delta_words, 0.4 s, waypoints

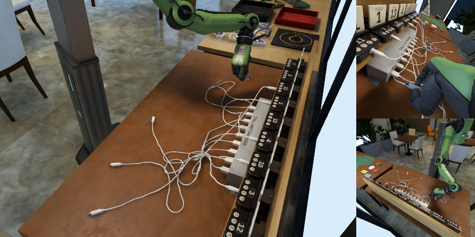R 274 625 978, 16 98 -6, -49 3 -87, 0, tips 17 36 105, 19 56 107, 6 45 63, -10 42 56. Base. Camera 1536, 0 65 76, 100 -1 0

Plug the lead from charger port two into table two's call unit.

R right 2 down 2 away 1 tipaway 0t504517490i503485490m500500500r500501499 B579498467
